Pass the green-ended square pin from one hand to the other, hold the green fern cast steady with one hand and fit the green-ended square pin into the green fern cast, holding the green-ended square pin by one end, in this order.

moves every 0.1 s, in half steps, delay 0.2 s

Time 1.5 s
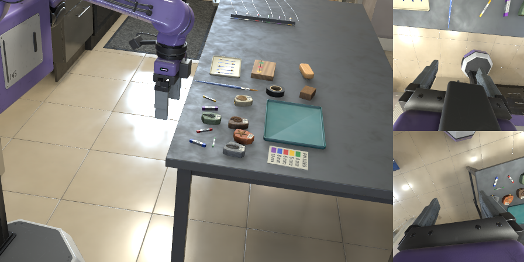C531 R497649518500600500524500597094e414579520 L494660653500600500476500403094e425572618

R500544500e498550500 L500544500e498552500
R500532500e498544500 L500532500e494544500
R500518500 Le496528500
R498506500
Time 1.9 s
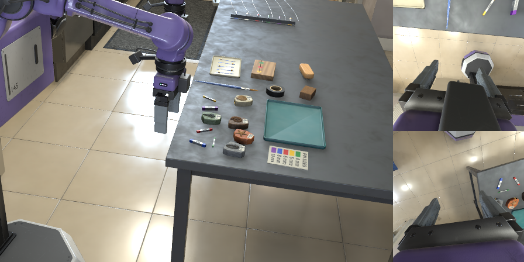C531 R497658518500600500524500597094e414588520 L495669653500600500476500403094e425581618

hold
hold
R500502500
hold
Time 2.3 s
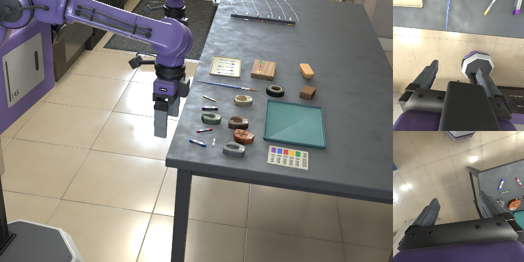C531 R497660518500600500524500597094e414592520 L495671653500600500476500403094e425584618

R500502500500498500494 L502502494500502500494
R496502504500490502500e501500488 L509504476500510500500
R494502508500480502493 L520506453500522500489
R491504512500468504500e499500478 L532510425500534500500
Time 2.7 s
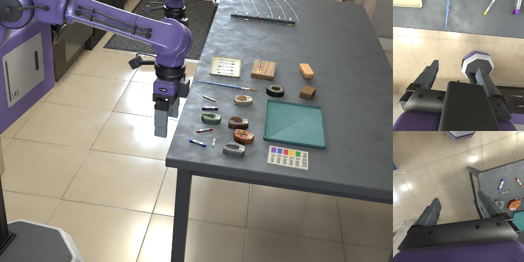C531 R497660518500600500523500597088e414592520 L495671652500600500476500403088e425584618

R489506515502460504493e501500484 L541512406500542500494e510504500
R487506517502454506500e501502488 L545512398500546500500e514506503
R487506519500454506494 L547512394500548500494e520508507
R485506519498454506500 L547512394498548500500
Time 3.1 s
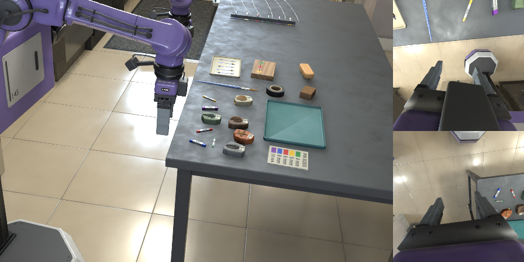C531 R495661520498600500504500600074e414592517 L500673639500600500457500410075e426586616

R487506517498454506493 L547512394498548500494e530516499
R487506517500454506500 L545512394498548500500e534520496
R487506517500454506494 L545512394498548498494e538524498
R487506517498454506500 L547514394498548498500e542530492
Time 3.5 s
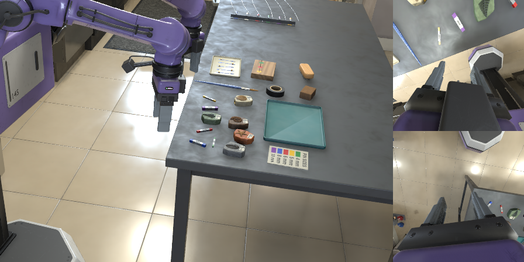C531 R493662523495600498476501597061e414592516 L508675621499600500433500426063e430588617

R487506517496454506493 L547514394498548498494
R487506517496454506500 L547514394500548500500
R487508515498454506494 L545514394500548500494
R487506515498454506500 L547512394500548498500
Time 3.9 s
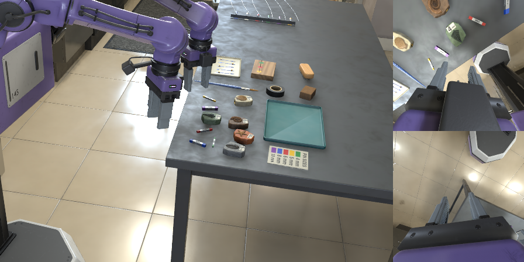C531 R491663526492600495450501586048e414592516 L516677602500600500414500449051e437593615

R487506515496454504493 L547512394498548498495
R487504517496452504500 L545514396498548498500
R487506517496454504491 L543520400498548500500
R489506517496454504500 L540530412500548500500
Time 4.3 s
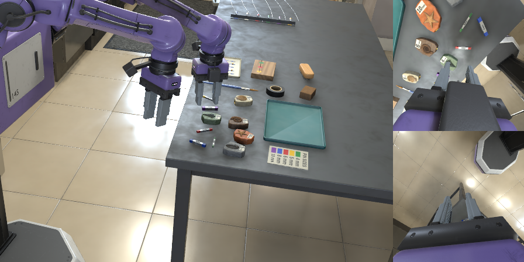C531 R489664529491599490427500569035e413591517 L524679584500600500403500476040e446603611

R489506515494454504500 L534542428500546500500
R489506515494454504500 L522550453498538498500
R489506517494454502500 L509550478498530498500
R489506517494454502500 L502536494
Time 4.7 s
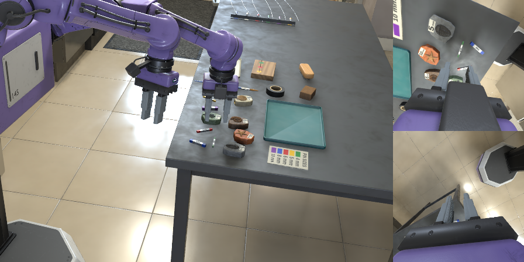C531 R487665532492599485411500546026e412591517 L531684569499600501400499504040e455620606

R489504517494454502500
R491504514496460502500
R493504512496468500500
R496502506498482500500e494496506
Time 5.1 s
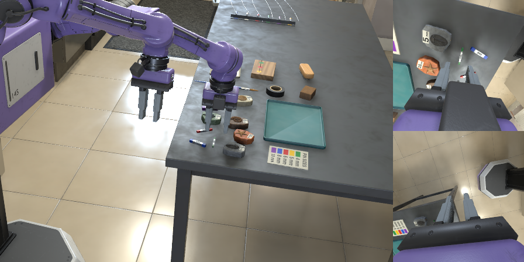C531 R485666535496598480402500519026e411590518 L531690567500600500401500514040e457625605

hold
hold
hold
R500500500500498500500 L500502500500500500492
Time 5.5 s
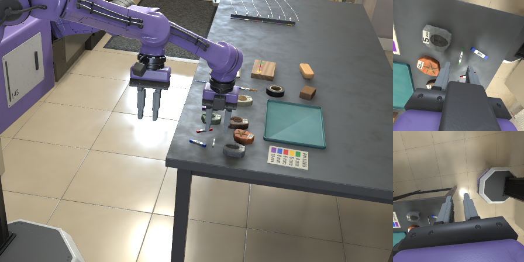C531 R484666536498598478400500508026e410589518 L531690567500600500401500514040e457625605

R502500504500490500500 L498510500
R504502510498480500500 L496520502500500500493
R507502514496468500500 L496530502
R509504518494460500500 L496536502500500500497
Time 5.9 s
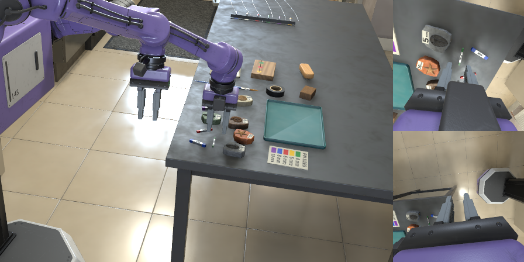C531 R484666536499598478400500505026e410589518 L531691567500600500401500514024e457625605

R511504521494456500500 L498534502
R511504523494454500500 L500526502
R511504523494454498500 L500516500
R511504523494452498500 L500508500500500500478
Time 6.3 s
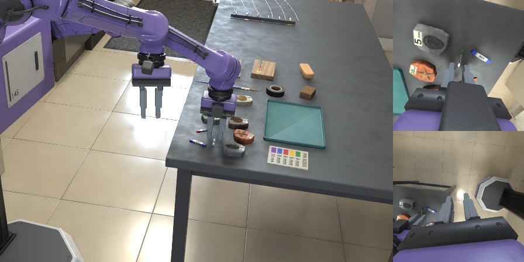C531 R486667540505597475402500478026e411589519 L531697568500600500401500514022e457626605

R511504523494452498500
R496498496502510500500 L502502500500500500507
hold
hold
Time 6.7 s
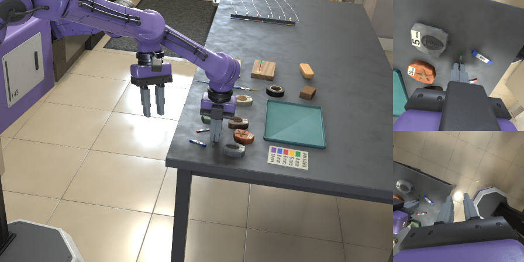C531 R488668543512596474410500455026e411590519 L531698568500600500401500514003e457626605

hold
hold
R504502506498490500500 L500500500500500498490
R506502510498480500500
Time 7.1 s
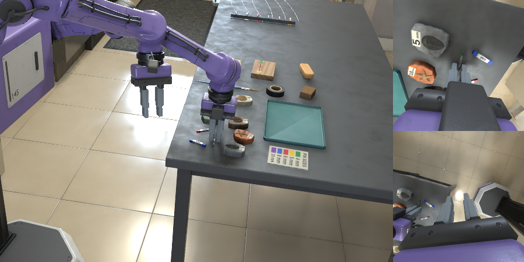C531 R487667541508596475405500469026e411589519 L531698568500600500401500514010e458627605

R509504516496468498500
R511502521496460498500
R511504523494454498500
R511504525494452498500 L498496500
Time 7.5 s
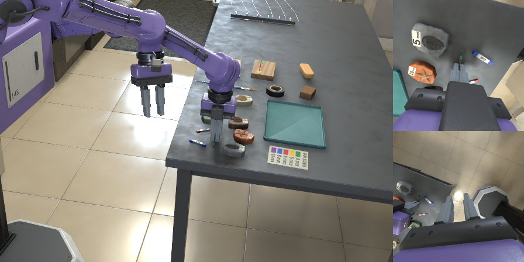C531 R488668544513596475411500454026e411590519 L531698568501600500401501514003e457626605

R513504525496452496500e496498500 L498484500
R513504527496452496500e496498498 L498468502498502500500
R513502527496452494500 L496458506494508502500
R511504529496454494500 L489456513490514504500
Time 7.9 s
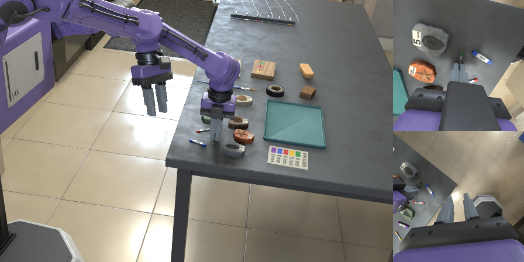C531 R490668547521595476426500433026e411590518 L531697568501600500401501514003e457626605

R513504529498454494500 L483466521484524505500
R513504531498454496500 L475478527478530505500
R515504531498452496500 L472486531476536507500
R514506535498452494500 L470488531476538509500
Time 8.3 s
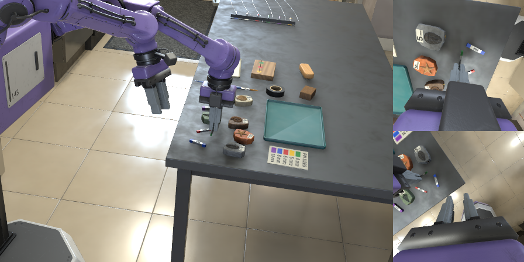C531 R492669552530594482448500415026e411590517 L529690570498600493403500524003e456619608

R514504535498452494500 L468488530475538511500
R514506535498454494500 L468488530475538513500
R514506537498452494500 L468488530477536513500
R514506539500452494500 L468486532477536515500
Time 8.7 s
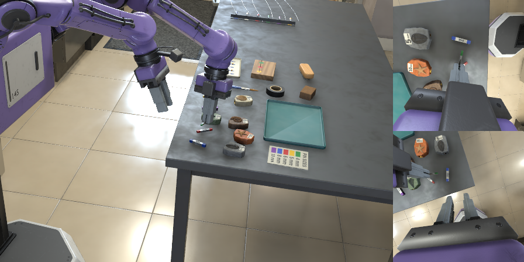C531 R495670558537592490475500403026e413591514 L524688576490597480411500545003e455611618

R514506541500452494500e513512487 L468488534479538515500
R514506541502454494500 L466488534479538517500
R514506543502454494500 L466488534481538519500
R514506543502452494500 L468488534483536519500
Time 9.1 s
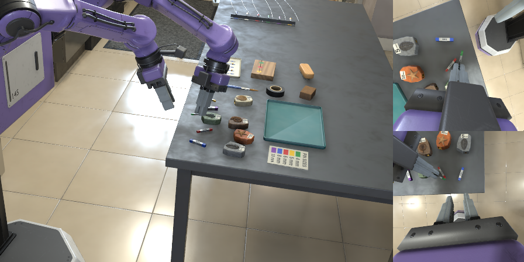C531 R498671565541591501503499400026e415594512 L518686581477593471423501564003e457609628

R514506543502452494500 L474490531485530515500
R514506543502452494500 L479492523489522513500
R512506543504454494500 L487494513494514508500
R512506543504454494500
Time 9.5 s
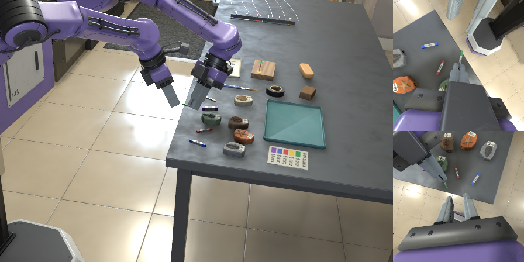C531 R500672572542590514531500405026e419597509 L513684587461586468437501578003e460612635

R510504537504462494500
R507504526502472496500
R505502516502484498500
hold
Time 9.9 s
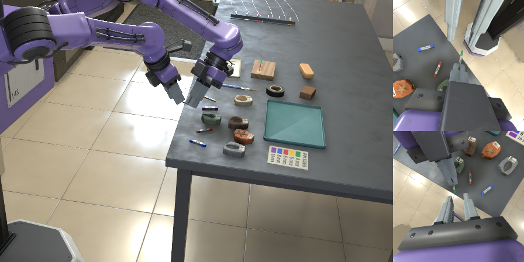C531 R502673579540588526555500416026e424603507 L512683588458585468441501581003e461613636

R500500502
hold
L500500500
R500500500
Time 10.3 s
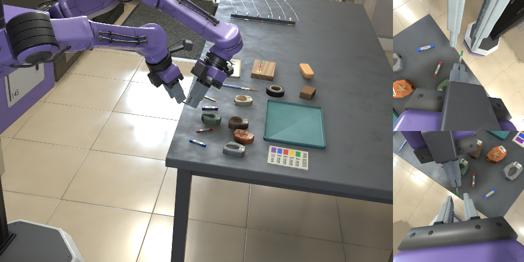C531 R503673581539588528559500419026e425605506 L512683588458585468441501581003e461613636

R506504506
R513510511500500500494
R519516517
R521518517
R521516515
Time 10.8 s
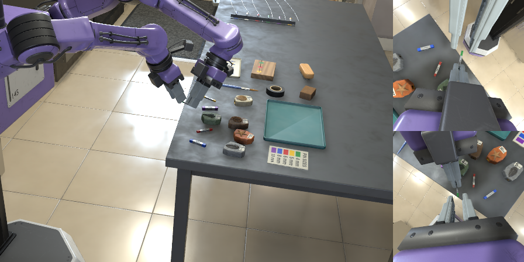C531 R504674582539588528559500419020e426606507 L512683588458585468441501581003e461613636

R517512513
R510508508
hold
hold
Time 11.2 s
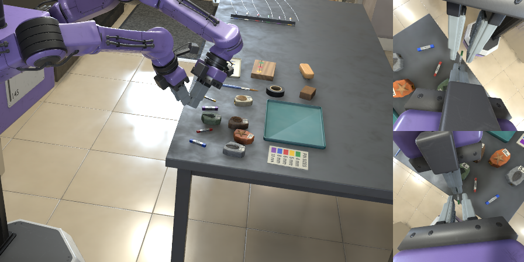C531 R507677584538588528559500419020e429609511 L512683588458585468441501581003e461613636

R500500500
R500500500500500500480
hold
hold
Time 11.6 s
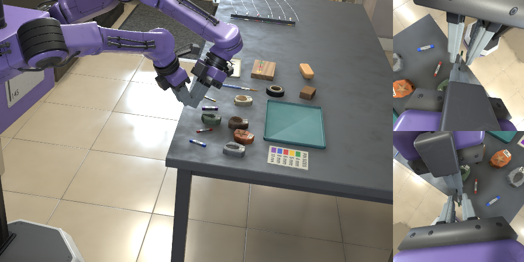C531 R508677585539588528559500419017e429610511 L512683588458585468441501581003e461613636

hold
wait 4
L500500500500500500519
hold
hold
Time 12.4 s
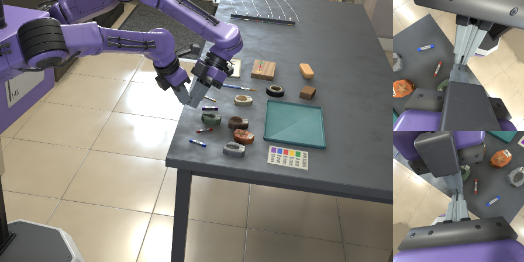C531 R508677585539588529559500419002e429610511 L512683588458585468441501581005e461613636

hold
L510496506500494500500
L527492519502486500500
R500500502500502498500 L539490526502474498500
R498504506502504496500 L539494522504466496500
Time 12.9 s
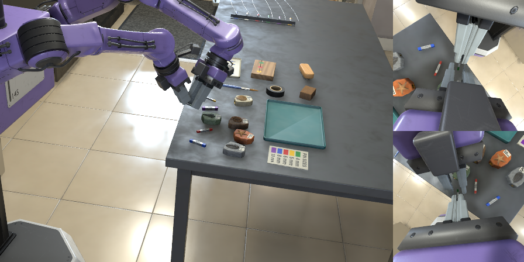C531 R508677585539588528559500419002e429610511 L513683589458585467439501579022e461614636

R498506510502510494500 L531498514504458494500
R493508514504514494500 L522502505506454494500
R493508516504518492500e489480525 L516504503508454494500e478462501
R493510516504518492500e487478529 L514506503508454494500e476462495
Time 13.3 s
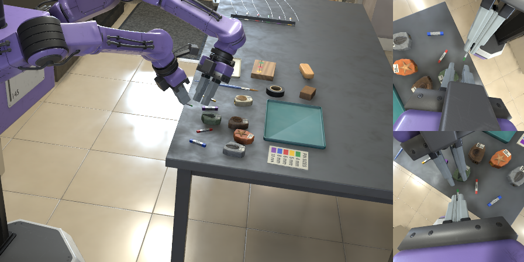C531 R508678586542587528556500417002e429609512 L519682592467586461424500565022e461613638

R495510516504518490500 L514506503508454494507
R495512516504518490500 L514508503508454494500
R495512516504518490500 L514506503510452496506
R495510516504518490500 L514508503510452496500
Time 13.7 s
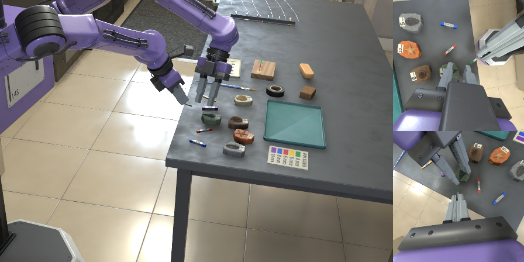C531 R507680589549584525546500411002e427606516 L522683592481589459409500541029e457607638

R495510516504518490500 L514506503510454498505
R495510516504518490500 L512506503510454498500
R495510512502516492500e490492532 L508506502508462498500
Re506508500
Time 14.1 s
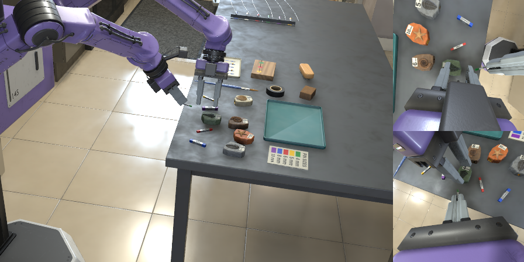C531 R506682592556580522536500407002e424602523 L524685593495592460401500514040e453602636

Re521524471
R500500500e530534455 L502500500
Re532542452
R500502502502504498500e526534467 L502500500502492500506
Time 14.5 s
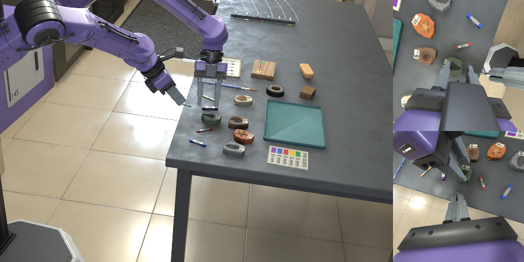C531 R505683593559578519531500405002e424603525 L525685593500593463400501501040e451600634

R500506508502510496500e514520495 L502504502506476500500
R499508512502514492500 L504504502508462502512
R497510516502518490500 L502506502510456502500
R497510514502518490500 L504506504510454502505
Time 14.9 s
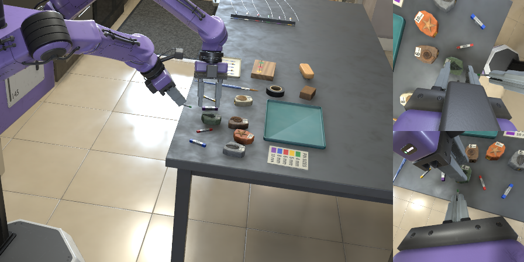C531 R506684593561577518528500404002e429609519 L526686593503594465400500492040e450599633

R497510514502518490500 L504508504510454502500
R499510512500518490500 L504506504510454502506
R499510512500520490500 L502506502510454504500
R499508512500516492500e503512524 L502506502508462504500e486502457
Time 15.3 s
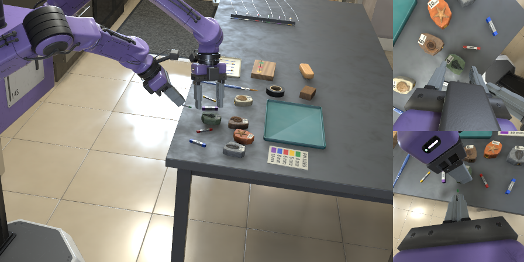C531 R505685596567573512517500402002e428608525 L526687594510595472406500465063e448597626

Re520532491 L500504502
Re534552462
Re541566448 L500500500500498500500
Re539574450
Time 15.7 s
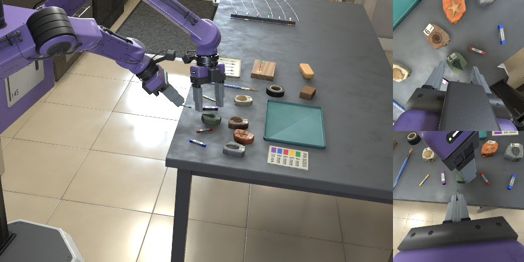C531 R505687598571570506509500400002e429610529 L527688594513597478415500447063e445597620

Re536582454
R500502500500502498500e530582463 L500500500500498500508
R500504502500508494500e519556489 L500502500504484502500
R500508508500512492500 L502506502506472504500
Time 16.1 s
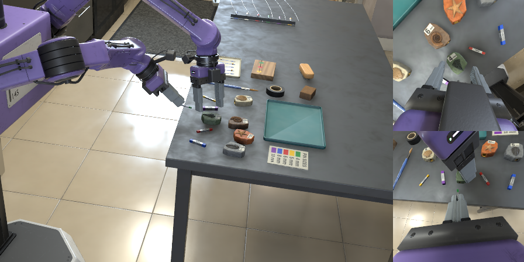C531 R505687598571571506509500400002e436622520 L527688594514597478415500447063e445597619

R500508510500512492500 L500506502506468504500
R498506510500510494500 L500504504504472502500
hold
R500500502500504498500 L500500500502492500500
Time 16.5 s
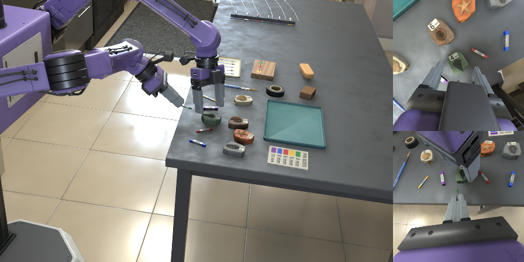C531 R505688599574568502503500400002e438630520 L527689595514597483424500435071e444598616

hold
hold
hold
R500502500500502496500 L504510498500500502496
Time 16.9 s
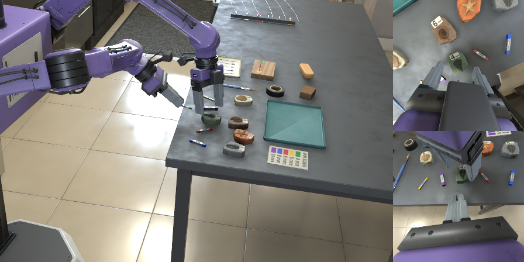C531 R505688599574567500500500400002e438630522 L527689595515598485428500431071e444598614

R502502502500506492500 L508520494500502502500
R504504502501512488500 L510530491
R506504502499514484500 L510536491
R506504502499516482500 L508532492
R506504502499516480500 L504526494
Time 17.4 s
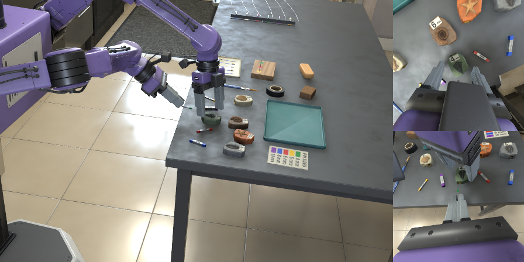C531 R506688599577564498497500400002e438630524 L528692594514598485427500431067e446601614

R508506500499518480500 L504514496
R508510500497516482500 L502508498500500500460
R514516501497514486500 L500502500500500500460
R518524499498510490500e501528526 L500500500500500500460
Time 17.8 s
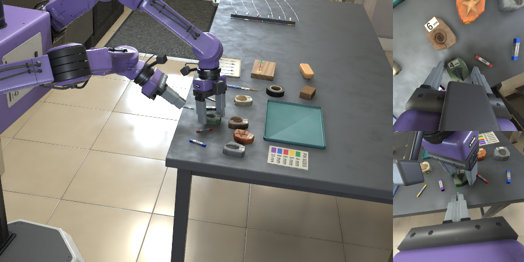C531 R507689600583555490487500401002e437630530 L529696593514598485427500431067e448603613

R520524497e506534510 L500500500500500500490
R516520497e506530498 L500500500500500500490
R510512496500500498500e504518498 L500500498500500500490
Re502510498
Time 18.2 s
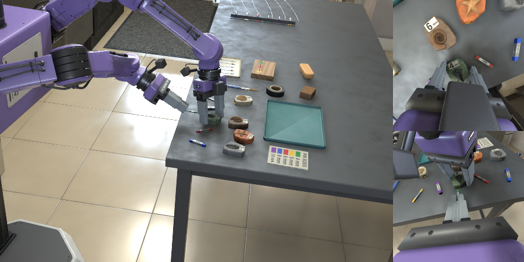C531 R510693600585549483480500402002e437634536 L529697593514598485427500431056e448604613

R500500500
hold
hold
hold
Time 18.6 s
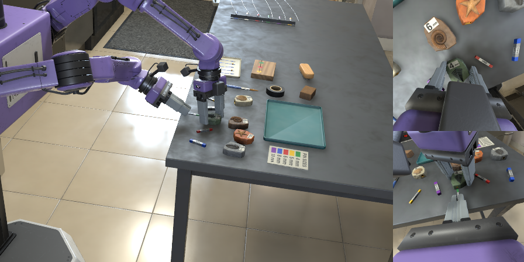C531 R511694599586548483480500402002e438636535 L529697593514598485427500431056e448604613

hold
R502500500
R506500500500502500500
R508500498
R508500498
R506500498
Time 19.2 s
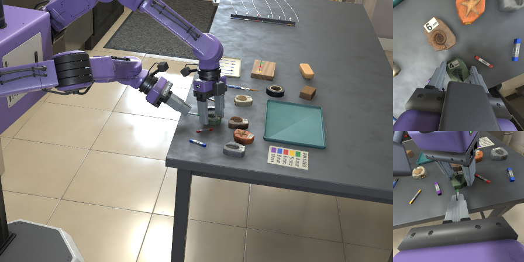C531 R512694599586548483480500402002e438637535 L529697592514598485427500431056e448604613

R506500498
R506500498
R506500498
R508498498
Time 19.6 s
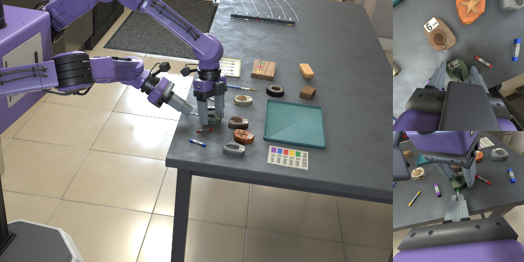C531 R513694599586548482480500402002e438637536 L529697592514598485427500431056e448604613

R508498498
hold
hold
hold
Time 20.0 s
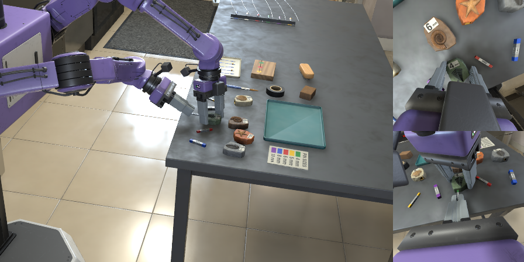C531 R514694599586549482480500402002e438638536 L529697592514598485427499431056e448604613

R506500498
R512500497
R516500497
R518500497
R518500497
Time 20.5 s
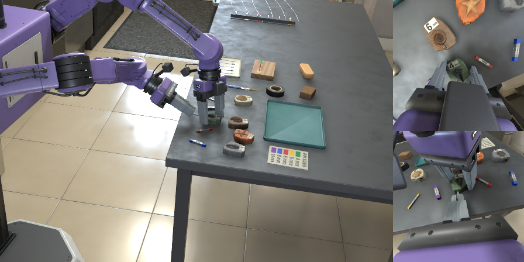C531 R515694599586548482480500402002e438638536 L529697592514598485427499431056e448604613

R516500497
R516500495
R516500497
hold
